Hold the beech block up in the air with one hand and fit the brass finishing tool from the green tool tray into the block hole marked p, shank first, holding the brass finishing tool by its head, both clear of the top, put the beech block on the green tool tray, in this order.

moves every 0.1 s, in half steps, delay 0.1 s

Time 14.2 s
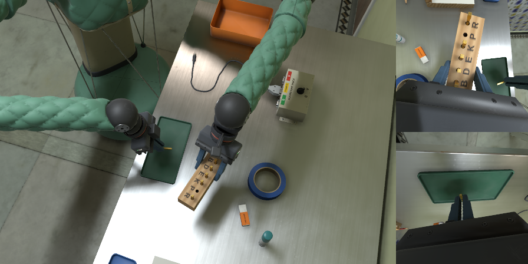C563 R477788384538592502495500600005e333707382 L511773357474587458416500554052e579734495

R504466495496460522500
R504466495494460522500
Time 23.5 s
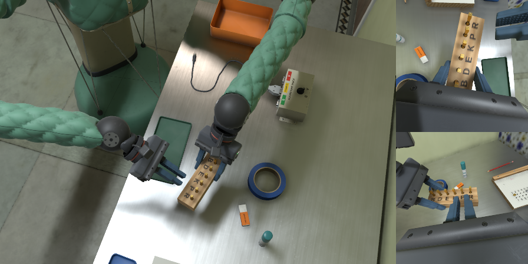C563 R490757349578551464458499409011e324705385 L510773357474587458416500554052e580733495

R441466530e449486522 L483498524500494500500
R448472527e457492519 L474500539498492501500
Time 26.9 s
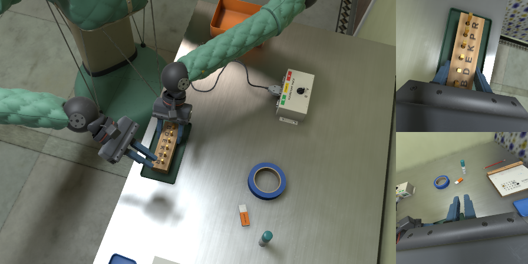C563 R476750355578552464459499409011e309703392 L482797394488587452403500525052e585742502

hold
hold
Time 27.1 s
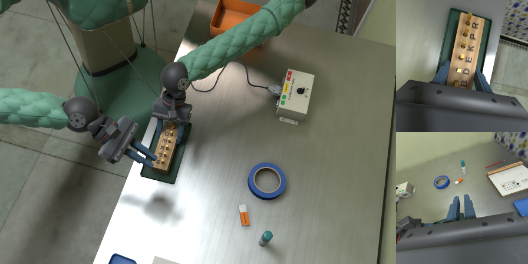C563 R476750355578551464459499409011e309703392 L482797394488587452403500525066e584741502

hold
L501496502
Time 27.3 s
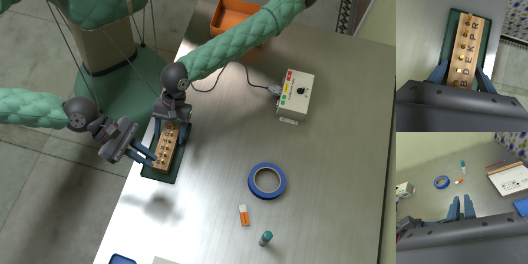C563 R476750355578551464459500409011e309703392 L482797394488587452403501525066e584741502

L500486503
L500470503
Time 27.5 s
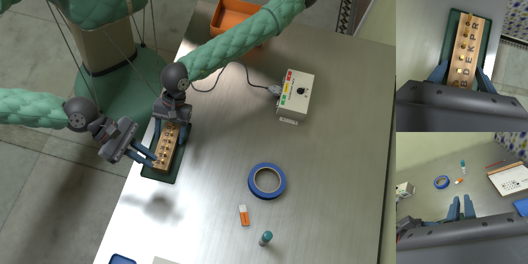C563 R476750355578552464459500409011e309703392 L482796394488587452403500525066e584741502

L500450503
L501430502
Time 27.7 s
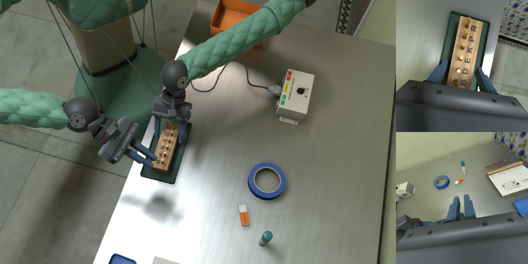C563 R476750355578552464459500409011e309703392 L482792394488587452403501525066e584739502

L500414503e498458497
L500408503e498450497
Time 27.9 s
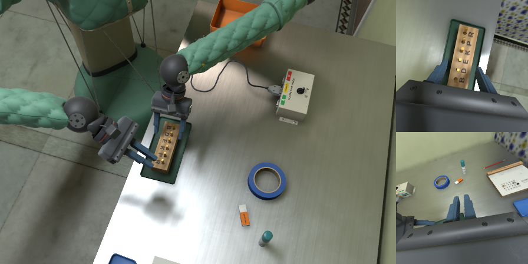C563 R476750355578551464459500409011e309703392 L482784394488587452403501525066e585734502

L500412503
L500426500
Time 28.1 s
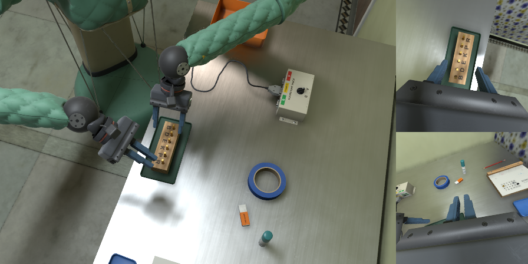C563 R476750355578551464459499409011e309703392 L482774394488587452403501525066e584729502

L501448502
L501468502
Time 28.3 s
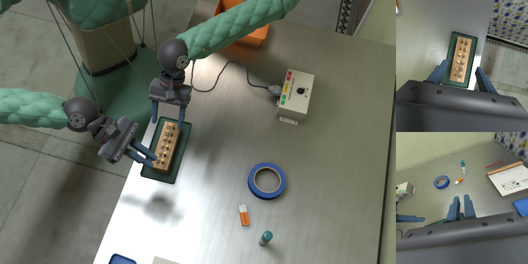C563 R476750355578551464459499409011e309703392 L482769394488587452403501525066e584726502

L500484503
hold
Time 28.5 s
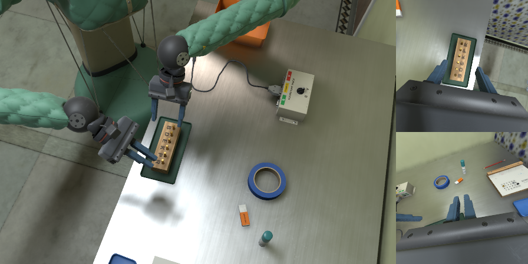C563 R476750355578552464459499409011e309703392 L482767394488587452403500525066e584725502

hold
hold
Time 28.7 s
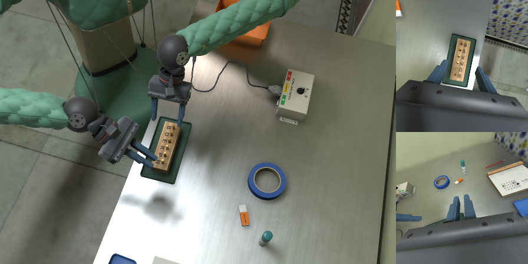C563 R476750355578552464459500409011e309703392 L482767394488587452403500525066e584725502

hold
hold
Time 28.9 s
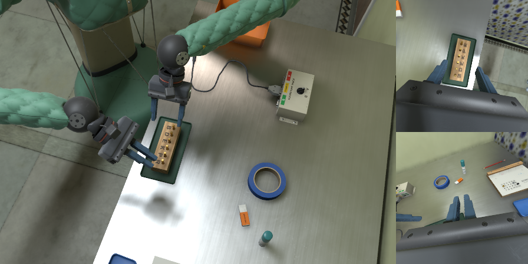C563 R476750355578552464459499409011e309703392 L482767394488587452403501525066e584725502

hold
hold
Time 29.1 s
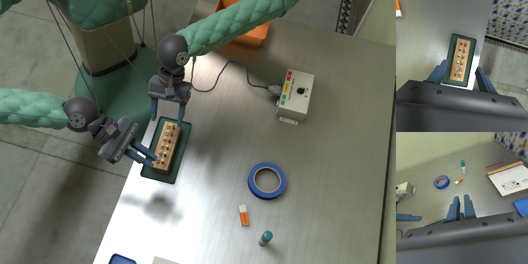C563 R476750355578552464459499409011e309703392 L482767394488587452403501525066e584725502

hold
hold
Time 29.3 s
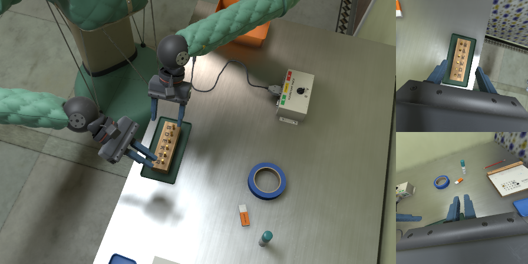C563 R476750355578551464459499409011e309703392 L482767394488587452403501525066e584725502

hold
hold
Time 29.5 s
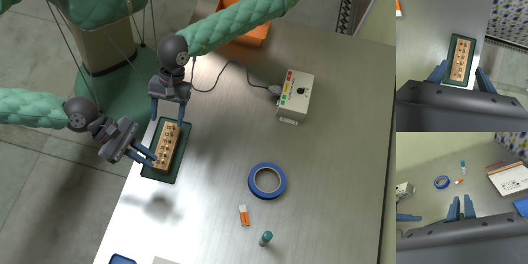C563 R476750355578551464459499409011e309703392 L482767394488587452403501525066e584725502

hold
hold
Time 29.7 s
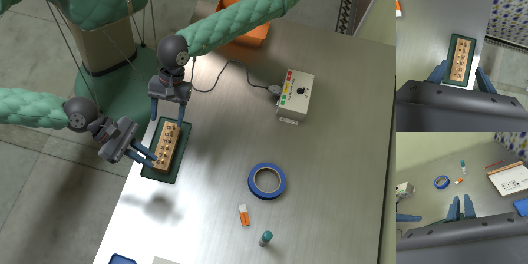C563 R476750355578552464459499409011e309703392 L482767394488587452403501525066e584725502

hold
hold
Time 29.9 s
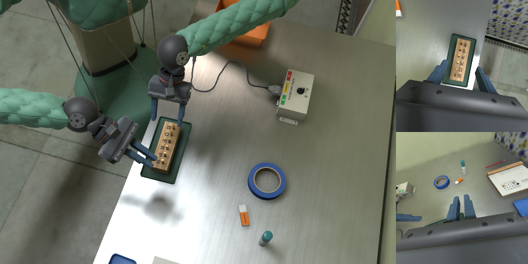C563 R476750355578551464459499409011e309703392 L482767394488587452403501525066e584725502

hold
hold
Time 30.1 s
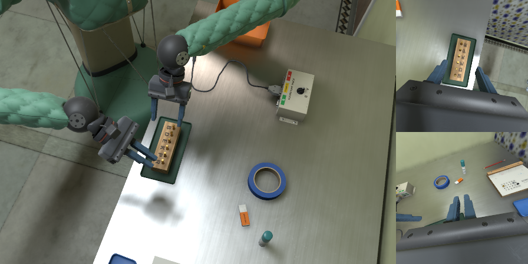C563 R476750355578551464459499409011e309703392 L482767394488587452403501525066e584725502

hold
hold
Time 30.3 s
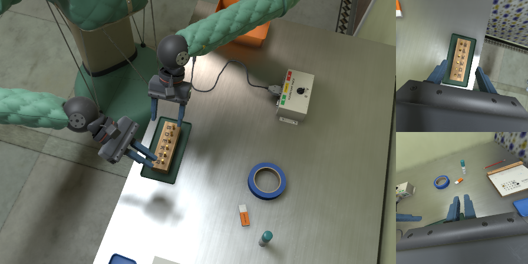C563 R476750355578551464459499409011e309703392 L482767394488587452403501525066e584725502

hold
hold
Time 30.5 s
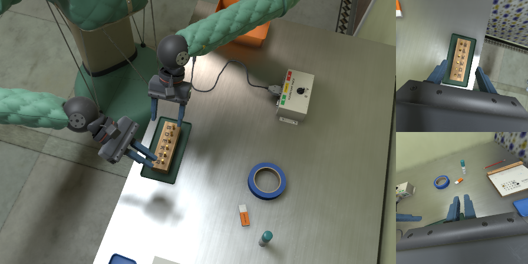C563 R476750355578552464459499409011e309703392 L482767394488587452403501525066e584725502

hold
hold
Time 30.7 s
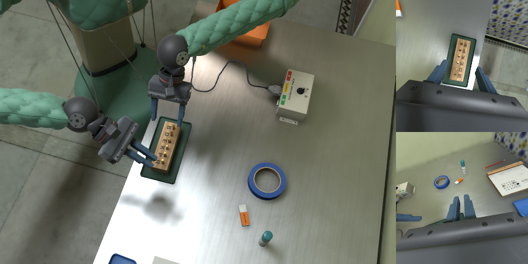C563 R476750355578552464459499409011e309703392 L482767394488587452403501525066e584725502

done
